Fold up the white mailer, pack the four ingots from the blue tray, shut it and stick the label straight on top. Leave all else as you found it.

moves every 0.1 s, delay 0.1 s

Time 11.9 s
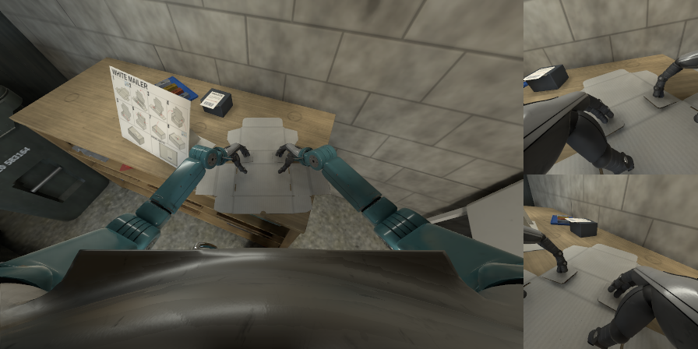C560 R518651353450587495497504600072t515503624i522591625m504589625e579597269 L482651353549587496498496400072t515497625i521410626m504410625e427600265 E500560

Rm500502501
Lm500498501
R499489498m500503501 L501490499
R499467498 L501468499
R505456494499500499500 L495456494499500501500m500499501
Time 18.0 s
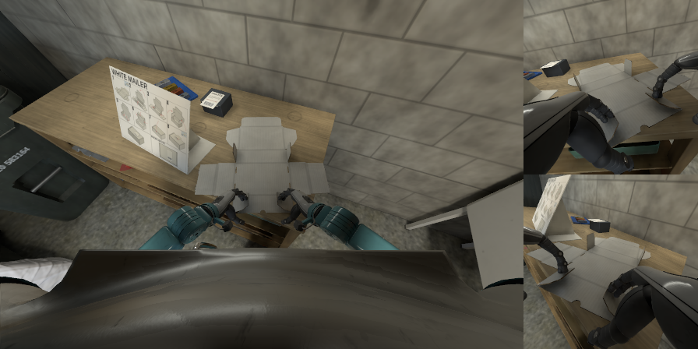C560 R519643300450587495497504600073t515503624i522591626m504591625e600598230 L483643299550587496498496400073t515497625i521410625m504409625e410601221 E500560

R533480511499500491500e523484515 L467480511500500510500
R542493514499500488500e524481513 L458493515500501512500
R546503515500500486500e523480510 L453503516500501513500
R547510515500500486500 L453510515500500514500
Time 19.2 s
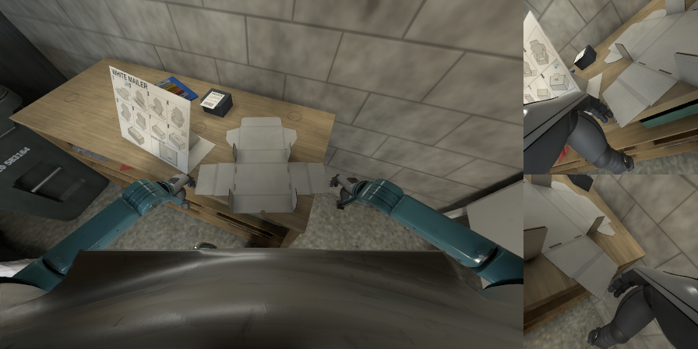C560 R571650316501600494499506600073t515503624i522591626m504591626e618582240 L430650314500600494500494400073t515497625i521410625m504409626e390589232 E500560

R501500500
L501500500
R500500500 L501501500
R499503502 L500503501500499501500
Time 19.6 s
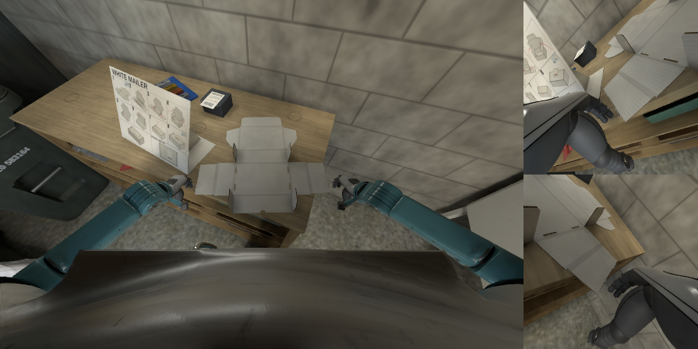C560 R574651316503600494499506600073t515503624i522591626m504591626e618582240 L428651314497600494501494400073t515497625i521410625m504409626e390589232 E500560

R499506503 L500506500
R500507504500499500500 L500507500
R499506504 L501507500
R496504502 L504504500
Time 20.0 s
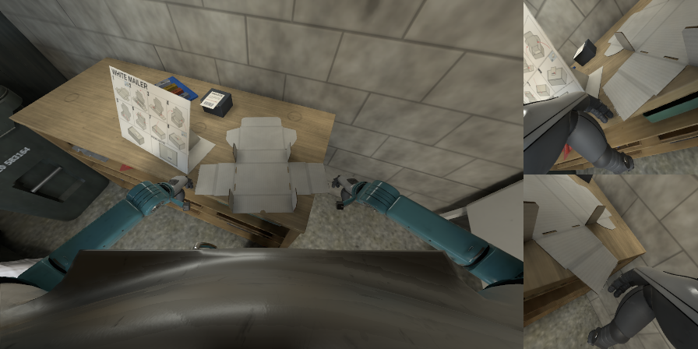C560 R573653317503600494498506600073t515503624i522591626m504591626e617584241 L428653314496600494502494400073t515497625i521410625m504409626e391590232 E500560

R493502501 L507502499500499500500
R491501500 L509502499
R492500500 L510502500
R494497500i500500499 L508499500
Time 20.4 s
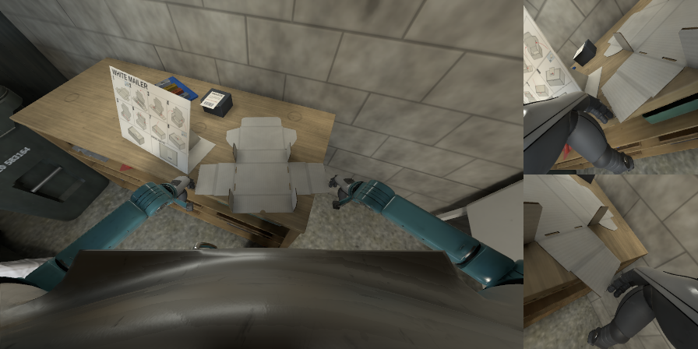C560 R571654318503600494498506600073t515503624i521591626m504591626e615586242 L430654315496600495503495400072t515497625i521409625m504411625e393592232 E500560

R495495500500499501500 L507497499499501498500i502499501
R496494500500499507500 L505495500499501492500
R497494500500499514500 L502494500500501486500e484487498
R498495499500499518500 L502494499500502482500
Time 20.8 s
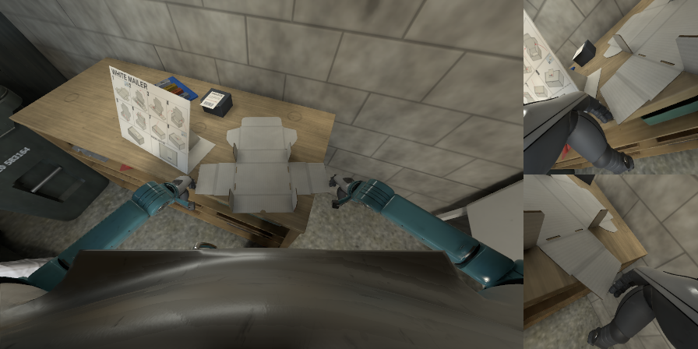C560 R570653318501600494498506600073t515503624i518590625m504591626e615585241 L431653315499600494503494400073t515497625i518409626m504409626e393592232 E500560

R498494499500499519500i505500501 L502494499500502481500i504500500
R496492500500499516500 L504492500501501484500
R494489500501498511500i506500501 L506489500501501488500i506501500
R491487499500498506500i507500501e507490503 L509487500
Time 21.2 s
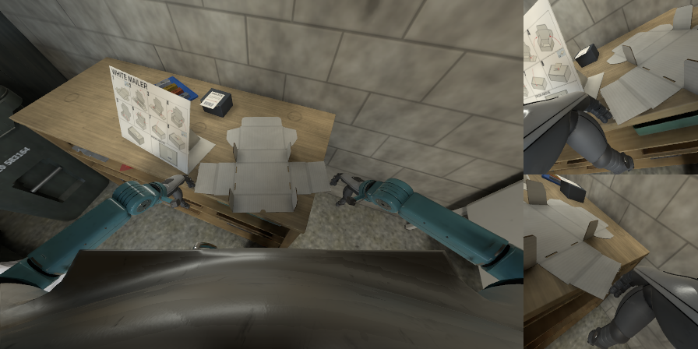C560 R570650318478597494498505600073t515503624i517591625m504591626e621579240 L431650315522597495502495400073t515497625i517408625m504409626e386586230 E500560

R488486499500498504500i506500501 L512486499i507501500
R485486499500498504500i506499500 L516485499499502496500i507501500
R488485500500499504500i501499500 L513484501500501495500i501500500
R487486500499499507500i498500500 L513486500500501493500i498500500
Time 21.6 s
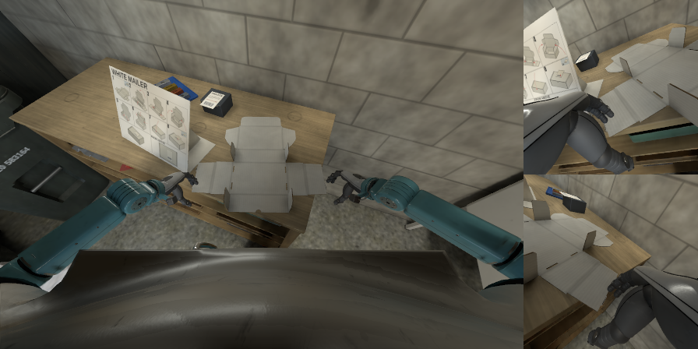C560 R566644318472596495497505600073t515503624i524591626m504591626e623576240 L435644314529596495501495400073t515497625i523410625m504409626e385584230 E500560

R486490500500499508500 L514490500500501492500
R490495500500500506500 L509494501
L504498500500500498500i499500500
hold
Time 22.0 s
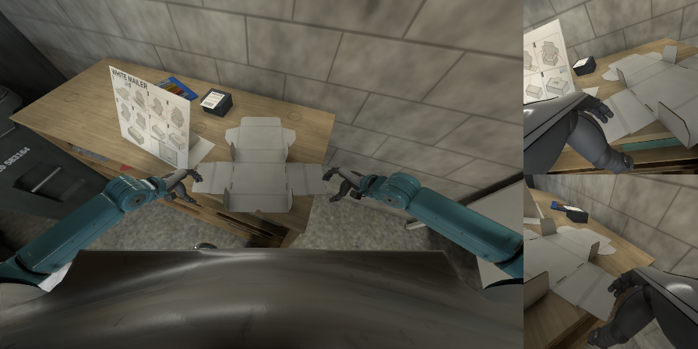C560 R560640318463593494496505600073t515503624i522591626m504591626e623576241 L441640315537593495500495400073t515497625i522410625m504409626e384584231 E500560

hold
R506502499500500492500 L489502502500500507500
R511504498500501484500 L478504504500501515500
R513504497500501481500 L473505505500501519500
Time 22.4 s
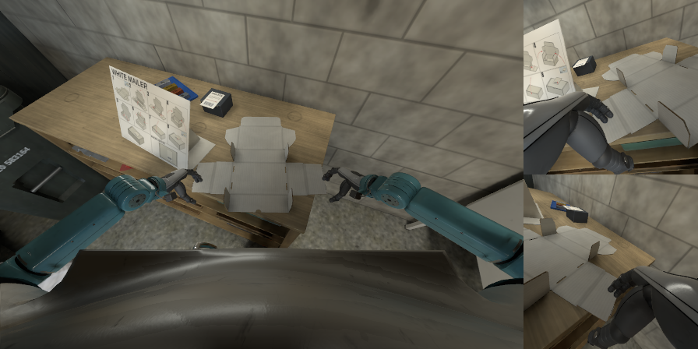C560 R561640318466594494496505600073t515503624i522591626m504591626e623576241 L439640315534594495500495400073t515497625i521409625m504409626e384584231 E500560

R513505497500501481500 L474506505500501520500
R511509498500501480500 L478509505500501520500
R508514498500501480500 L484514503500501519500
R503521499500501481500 L491520502500501518500
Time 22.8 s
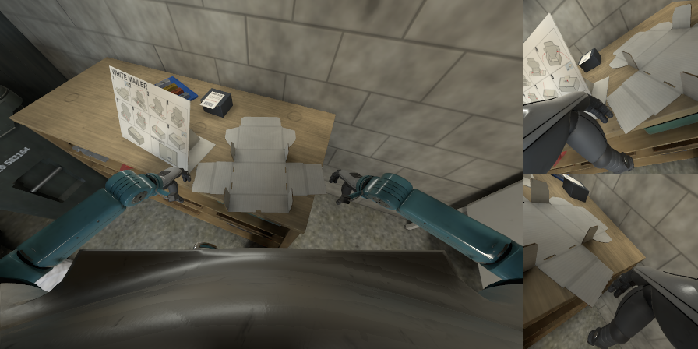C560 R568643317494600495499505600073t515503624i522591626m504591626e620580241 L427643317506600494500494400073t515497625i521409625m504409626e385584234 E500560

R500524500500501483500 L498524500500501517500
R499522500500501489500 L501522500500501511500
R499516500 L502516500
R496508500 L504508500500500501500
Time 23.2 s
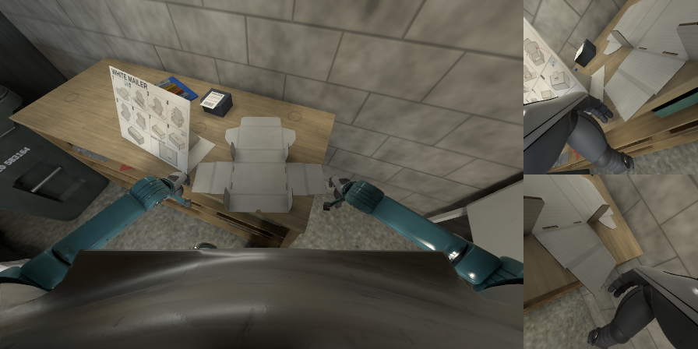C560 R569652316517598495502505600073t515503624i522591626m504591626e612588243 L424652317484598494500494400073t515497625i521409625m504409626e391590236 E500560

R492503500 L507503499
R490501500 L510502499500500500500i501499500
R491500500 L510502499
Ri500500499 L507502499
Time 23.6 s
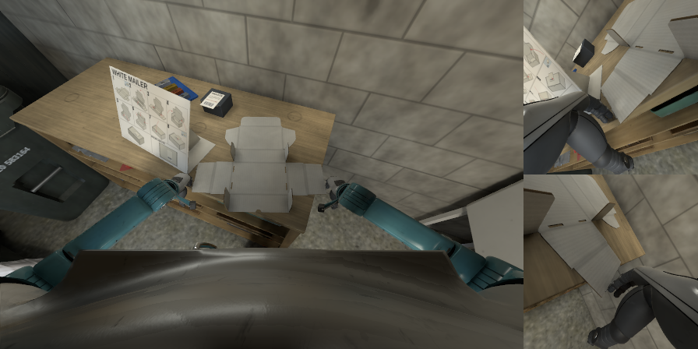C560 R567654316518598495502505600073t515503624i521591626m504591626e609591243 L427654318482598495500495400073t515497625i520410625m504409626e393592236 E500560

R496500500 Li503499501
hold
Ri502500500
Ri503500500 Li504499500
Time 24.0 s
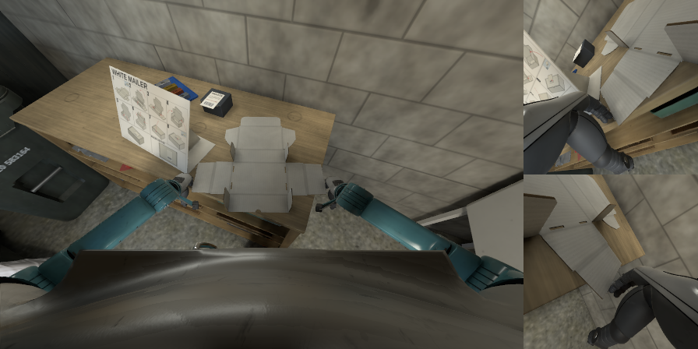C560 R566654316518598495503505600073t515503624i519590625m504591626e608591244 L428653318482598495501495400073t515497625i518410626m504409626e394593237 E500560

R498500500499499504500 L504502499499501496500
R498500500500499507500 L503502499499501492500i505499500
R498500500500499509500i504501501 L503501499499502490500
R497500500500499510500 L504501499498502490500i506498500
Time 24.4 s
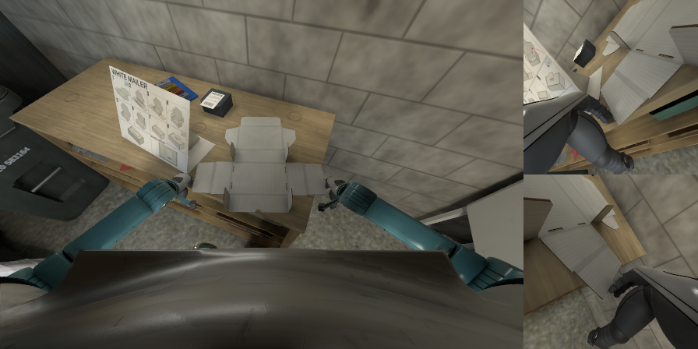C560 R566654316512599495503505600073t515503624i519590625m504591626e609590243 L427654318488599495501495400073t515497625i519410626m504409626e393592236 E500560

R497499500500498512500e513489498 L505500499499502488500
R497498499500498514500i505501500 L505498499499502485500
R497496499500498516500 L505497499499502484500i507499500
R496496499500498516500 L505496499499502484500
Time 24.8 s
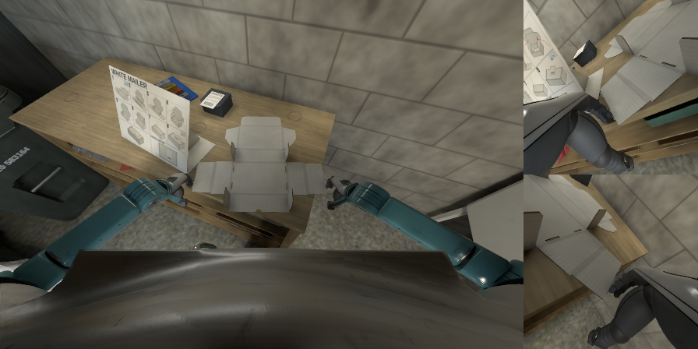C560 R567653316497600495502505600073t515503624i519591625m504591626e614586241 L427653317503600494500494400073t515497625i519408625m504409626e389589234 E500560

R499496498501498513500 L510496497500502487500i507501500
R502496497501498509500i506499501 L515496497500502490500i508501500
R504497496500498507500i507498501 L519496496500502492500i508502500
R504497496500497507500 L519496496500503493500
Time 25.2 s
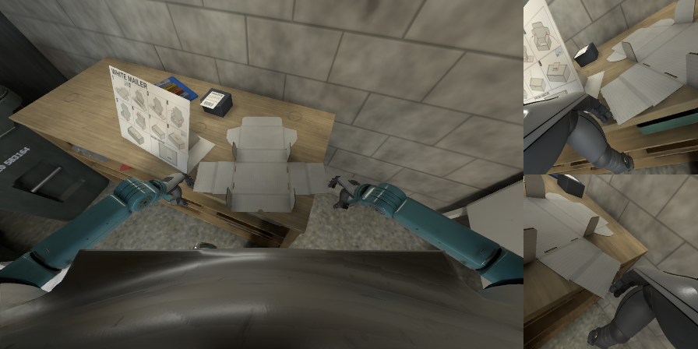C560 R569652316483598495502505600074t515503624i518593625m504591626e619581239 L429652317517598494500494400074t515497625i519408625m504409626e386586233 E500560

R499493497500497508500i508497500 L515494497500503492500i509502501
R493489498500497509500i508496500 L512491498500503491500
R488487498 L512487498i509502501
R485486498500497504500i508496501 L515485498i510502501
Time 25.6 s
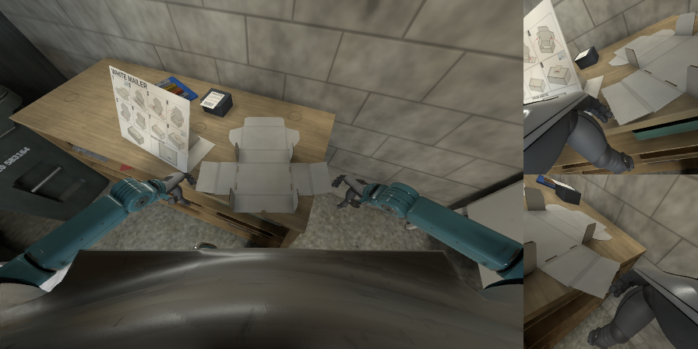C560 R571648316475597496502505600073t515503624i519592625m504591626e623576238 L432649317525597495500495400073t515497625i520409625m504409626e385585233 E500560

R483485498500497505500i509496501 L517485497499503495500i509502500
R482486498499497506500 L519486497499503493500i508502500
R483488499499498507500 L518488499499503492500i505502500
R484490500500498508500 L516489500499502492500i502501500e497496505
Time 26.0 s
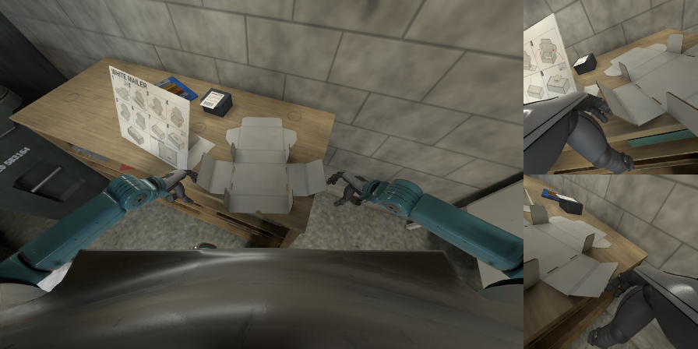C560 R565642315469595496500505600071t515503624i527588626m504591626e624574238 L438642316531595495498495400072t515497625i528411625m504409626e384584232 E500560

R489494500500498506500i500501500 L510493500500501494500i500501500
R494498499500499503500i500502500 L505498499i499500500
Ri499503500 Li498499500
Ri499503500
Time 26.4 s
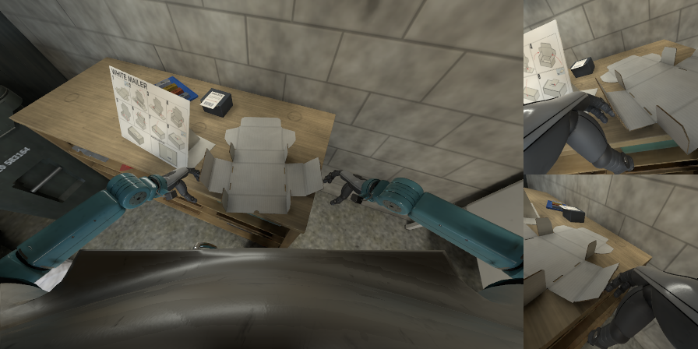C560 R561640315463593496499504600071t515503624i526588626m504591626e624574239 L441640316537593495497495400072t515497625i527411625m504409626e384583233 E500560

R499501500i499503500 Li498498500
Ri499503500
Li499498500
Ri499503500 Li498498500
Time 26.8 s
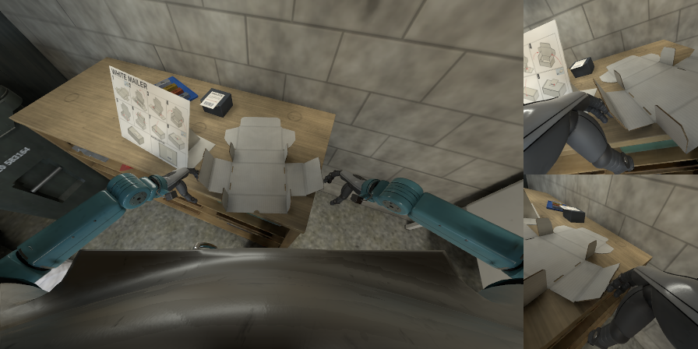C560 R561640315463593496499504600072t515503624i523590626m504591626e624574239 L441640316537593495497495400072t515497625i524410625m504409626e384583233 E500560

Li498498500
R502500499i499502500 L503500500i498499500
R506500499 L507500500i499499500
R509500500i500500499 L509500500
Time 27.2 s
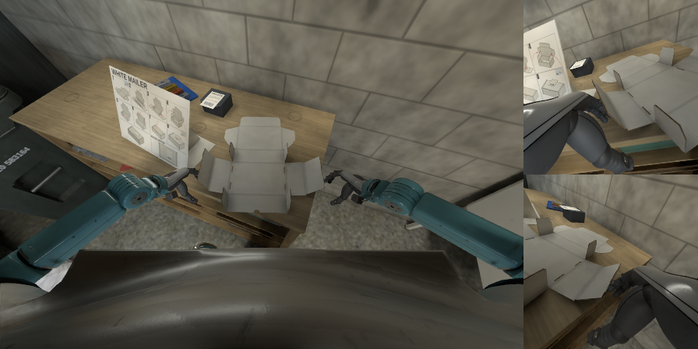C560 R562640315463593496499504600074t515503624i521592626m504591626e625574239 L442640316537593494497495400073t515497625i521409625m504409626e384583233 E500560

R510500500 L510500499
R510500500 L509500499
R509500500 L509500500i501500500
R503498500i500499500 L507500500i501501500
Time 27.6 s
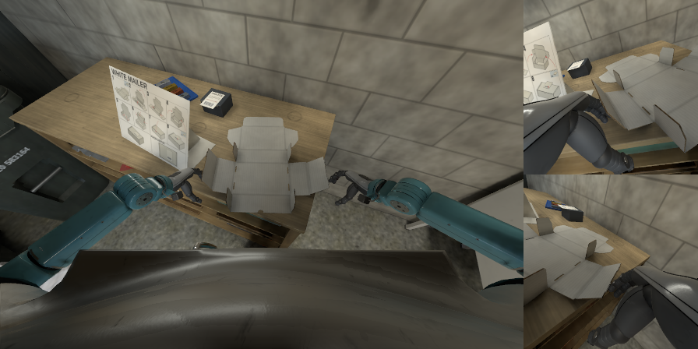C560 R566640315463593495499504600073t515503624i521592625m504591626e626571238 L446640316537593494497495400073t515497625i520408625m504409626e386585234 E500560

R494494500
R487492500
R485493500i501499501
R489496500 Li502501500
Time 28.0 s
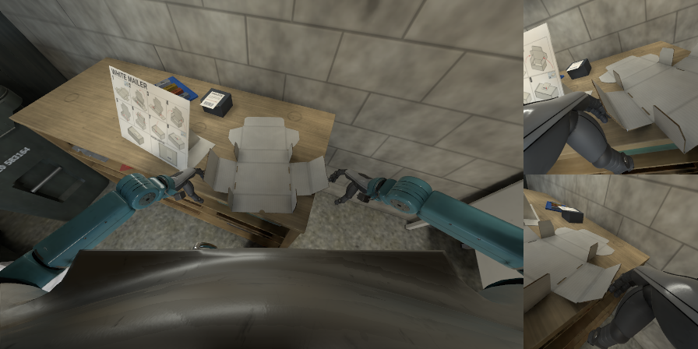C560 R564637315463593496499504600073t515503624i520591625m504591626e626571238 L447640316537593495497495400073t515497625i520409625m504409626e387587234 E500560

Ri502499501
hold
Ri502499500
hold
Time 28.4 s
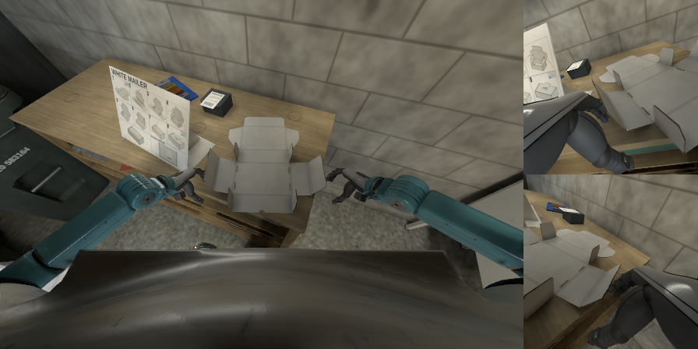C560 R562637315463593496499504600073t515503624i521591626m504591626e626572239 L447640316537593495497495400073t515497625i521409625m504409626e387587234 E500560

R501495499500497499500t500505500i501497500m500496500 L497496500501503501500t500497500i500506501m500504500
R507482499503491497500t500511500i500491500m500490500 L488486500503510503500t500491500i500511500m500510500
R504474499506485494500t500512500i500488500m500488500 L481477501506515505500t500489500i500512500m500512500
R487476500507483493500t500511500i500489500m500488500 L480474501507517506500t500490500i500510500m500512500
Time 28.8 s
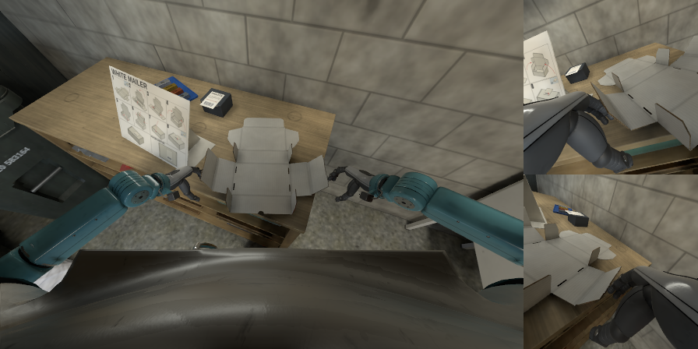C560 R564632315466594496491501600060t515510624i521585626m504585626e628568239 L444636316534594494488498401061t515492625i521417626m504416626e384583235 E500560

R470484500507483493500t500510500i500488500m500488500 L488476500507517506500t500490500i500511500m500512500
R460491500507483494500t500509500i500495500m500494500 L505480499506517505500t500491500i500505500m500506500
R457496499507483494500t500502500i500495500m500495500 L520486501506517505500t500492500i500505500m500505500
R456499498508483494500t500503500 L528490506507517506500t500496499i500505499m500503499
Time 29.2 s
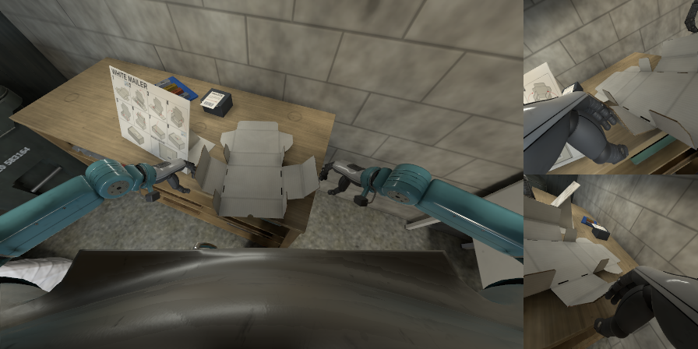C560 R551626315477597499466493594036t515522624i521572625m504573626e627569244 L442627316525597496464506407037t515480625i521428625m504428626e376571238 E500560

R455501498508484493500i500497499m500498499 L527494512507517506500t501488497i500511498m500507498
R455502497507484493500t500509499i500493499m500496499 L522498521507517505500t501483496i500512497m500507498
R456502497507483494500t500501500i501500500m500499500 L518501528507517505500t499501501i501496501m500499501
R456502498507483494500i500502501 L516502532507517505500t499507502
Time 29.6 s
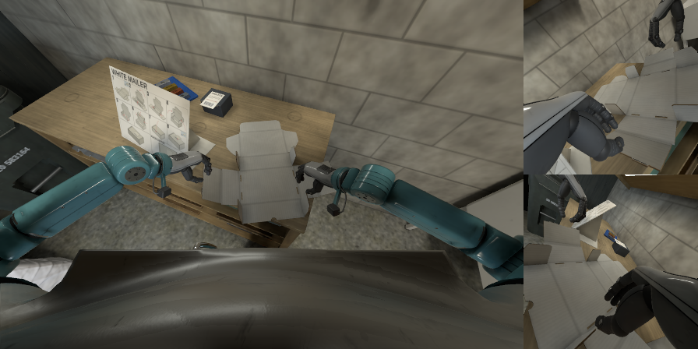C560 R533626314486599505444488582027t515526624i521567625m504569625e616582251 L452625323516599501441511420014t516466622i521440623m504435624e381577247 E500560

R456501498507484493500 L515503532507517505500m500496501
R456501497508484493500i500501500m500501500e471514524 L515503532507517506500
R456502497508483494500 L515502531507517506500
R457502497507483494500 L515502531507516505500
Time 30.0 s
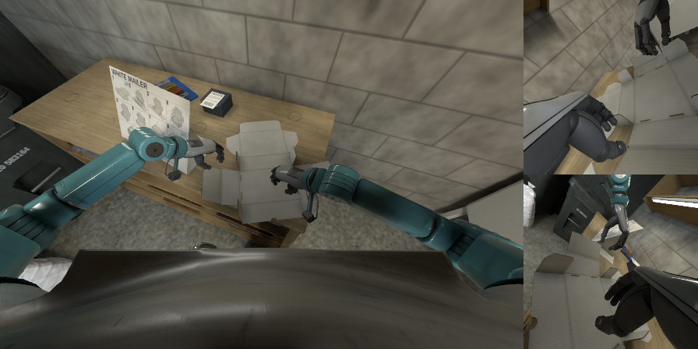C560 R514627313494599514424486564031t515524624i521570625m504570625e604589260 L458626337509599508422512439031t515476624i522430625m504430625e389580261 E500560

R457502497507484494500 L515502532507516505500
R456502497507484493500 L515502532508517506500
R456502497507484493500 L515502531508517506500
R457501497507483494500 L515503531507517506500
